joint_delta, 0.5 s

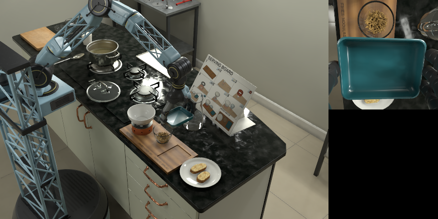R joints 38 42 -38 87 33 66 -79, 412 -637 224, 6 9 -99, 99 -11 5, 134, tips 0 -81 176, 30 77 179, 0 77 178, -30 77 178. Torso joints 591. Base. Camera -680 -1660 1367, 56 57 -60, 71 -70 0

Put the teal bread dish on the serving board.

R573579520478545455424485t500514503i500493501m500490502r500491501 B500500500
